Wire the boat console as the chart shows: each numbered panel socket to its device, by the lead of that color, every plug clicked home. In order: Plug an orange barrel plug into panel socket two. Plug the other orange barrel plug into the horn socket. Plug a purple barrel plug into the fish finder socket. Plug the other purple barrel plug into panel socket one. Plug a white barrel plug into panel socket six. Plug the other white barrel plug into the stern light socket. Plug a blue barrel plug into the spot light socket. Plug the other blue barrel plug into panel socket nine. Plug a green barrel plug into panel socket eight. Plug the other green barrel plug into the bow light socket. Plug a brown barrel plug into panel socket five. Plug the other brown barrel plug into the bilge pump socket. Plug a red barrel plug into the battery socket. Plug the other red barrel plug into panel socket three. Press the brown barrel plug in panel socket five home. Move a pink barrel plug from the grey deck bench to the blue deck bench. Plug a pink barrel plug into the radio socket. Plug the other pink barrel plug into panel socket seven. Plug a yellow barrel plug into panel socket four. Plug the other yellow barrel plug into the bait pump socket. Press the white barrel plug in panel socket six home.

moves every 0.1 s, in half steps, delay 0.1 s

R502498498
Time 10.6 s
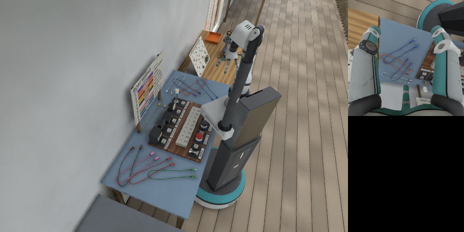C548 R627763625500600500413500451158t500410647i585472647m553573647r447573647l415472647e620650537

R490510502496498501500t500504500i496501500m498497500r502497500l504501500
R474526505492496499500t500507500i493502500m496494500r504494500l507502500
R457542510487496496500t500510500i491503500m494492500r506492500l509503500
R443556512483494495500t500510500i491503500m494492500r506492500l509503500
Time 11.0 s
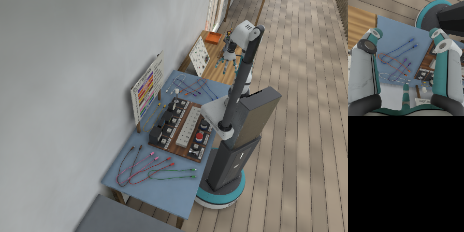C548 R623767625501600496414498450152t500416647i580474647m549568647r451568647l420474647e620651540

R433566514479494494500t500508500i491503500m494492500r506492500l509503500
R424576516478494490500t500506500i490503500m494492500r506492500l510503500
R419580515479496486500t500505500i490504500m494491500r506491500l510504500
R417582515481496483500t500506500i490504500m494491500r506491500l510504500
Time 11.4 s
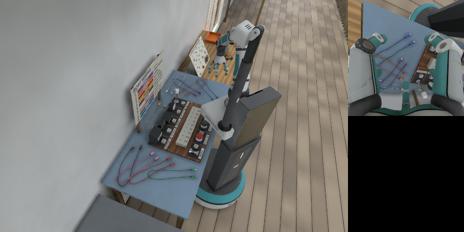C548 R607783629509597479416496446128t500427647i568478647m542558647r458558647l432478647e614659558

R417580515485496482500t500507500i490503500m494491500r506491500l510503500
R417580513489496482500t500507500i489503500m493491500r507491500l511503500
R419582513492496481500t500508500i489503500m493491500r507491500l511503500
R419582515494498481500t500508500i489504500m493491500r507491500l511504500
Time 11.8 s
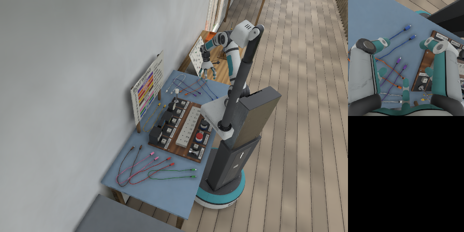C548 R589801632523592469417502444104t500435647i555482647m534547647r466547647l445482647e600675576

R421578514497498482500t500509500i489504500m493491500r507491500l511504500
R427572511501496486500t500508500i489504500m493491500r507491500l511504500
R439562509504496489500t500509500i489503500m493491500r507491500l511503500
R448552507502496491500t500510500i489503500m493490500r507490500l511503500
